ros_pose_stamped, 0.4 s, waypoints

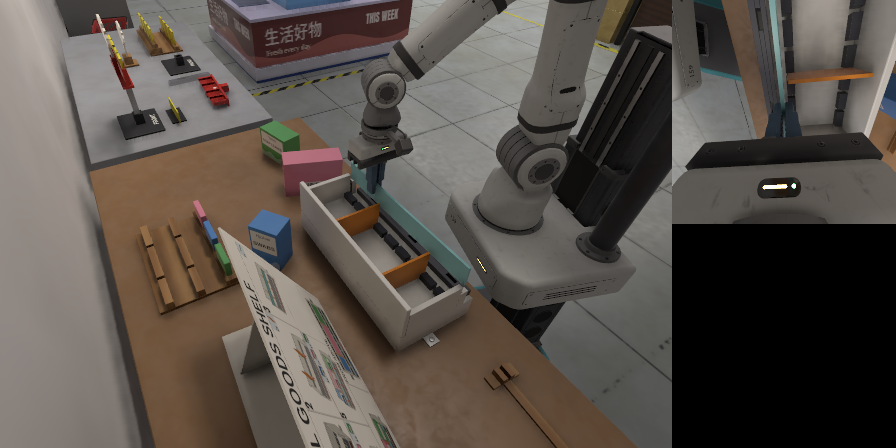R 401 -19 133, -1 3 -100, 95 32 0, 4. Base. Camera 630 627 665, -16 -71 -69, -98 20 2
pose: {position: {x: 0.4007, y: -0.0188, z: 0.1333}, orientation: {x: -0.584, y: -0.812, z: -0.010, w: 0.012}}
gripper: {position: 0.0039}
base: {forward: 0.0000, left: 0.0000, turn_left: 0.000}

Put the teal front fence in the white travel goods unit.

pose: {position: {x: 0.4036, y: -0.0182, z: 0.1213}, orientation: {x: -0.583, y: -0.812, z: -0.011, w: 0.013}}
gripper: {position: 0.0000}
base: {forward: 0.0002, left: 0.0000, turn_left: 0.000}
